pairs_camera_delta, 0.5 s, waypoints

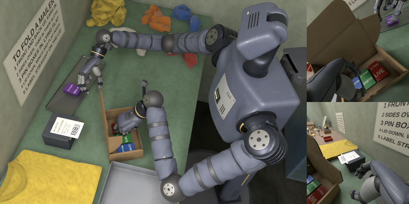R -253 -54 1425, 20 93 32, -87 32 -37, 36, tips 15 21 124, 24 73 125, 7 73 125, -10 40 66, -22 39 60. L -103 108 1356, 1 57 82, 98 -15 9, 36, tips 15 -21 124, 23 -72 125, 7 -72 125, -10 -40 66, -21 -39 60. Base. Camera 1246, 7 -59 -80

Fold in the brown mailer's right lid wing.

R: position x=-11 y=+51 z=-33 rotation rx=-5.3 ry=+13.6 rz=+3.0 grip=+1 thumb thumb_x=+0 thumb_y=+1 thumb_z=+0 index index_x=+0 index_y=+0 index_z=+0 middle middle_x=-1 middle_y=+0 middle_z=+0 ring ring_x=+0 ring_y=+0 ring_z=+0 little little_x=+1 little_y=+0 little_z=+0 | L: position x=-23 y=+25 z=+38 rotation rx=+1.5 ry=+6.1 rz=-8.1 grip=+1 thumb thumb_x=+0 thumb_y=+1 thumb_z=+0 middle middle_x=+0 middle_y=-1 middle_z=+0 ring ring_x=+0 ring_y=+0 ring_z=+0 little little_x=+0 little_y=+0 little_z=+0 | base forward=+0 left=+0 turn_left=+0.0
